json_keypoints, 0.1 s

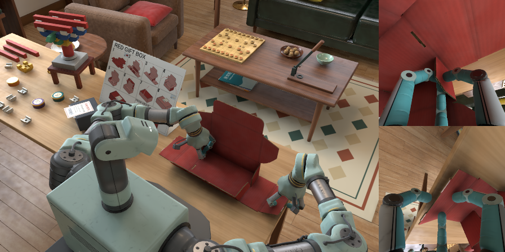R 553 -200 761, 4 21 -98, -5 98 21, 44, tips 0 -30 133, 26 15 133, -26 15 133. L 575 154 777, 34 -8 -94, 2 100 -8, 0, tips 0 10 131, 6 -5 132, -4 -5 132. Base. Camera -249 -412 1806, 59 46 -67, 61 -79 0
{"right": {"points": [547.9, -225.9, 877.8, 554.9, -231.7, 753.9, 551.6, -168.9, 767.5], "thumb": [0.0, -30.0, 132.9], "index": [26.1, 15.0, 133.0], "middle": [-26.2, 15.4, 132.9]}, "left": {"points": [534.6, 163.2, 889.2, 575.0, 163.6, 775.8, 574.7, 143.5, 777.4], "thumb": [0.0, 10.2, 130.8], "index": [5.9, -4.8, 131.7], "middle": [-4.5, -4.6, 131.6]}, "base": [0.0, 0.0, 0.000]}

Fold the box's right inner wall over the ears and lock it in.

{"right": {"points": [548.3, -233.8, 868.9, 554.9, -228.7, 744.9, 551.2, -167.2, 764.0], "thumb": [0.0, -30.1, 133.0], "index": [26.2, 15.0, 132.9], "middle": [-26.1, 14.8, 132.8]}, "left": {"points": [537.0, 163.5, 887.0, 576.8, 168.8, 772.9, 576.3, 138.9, 775.3], "thumb": [0.0, -6.6, 118.7], "index": [-14.1, 8.4, 110.6], "middle": [14.5, 9.5, 111.5]}, "base": [0.1, -0.1, 0.000]}
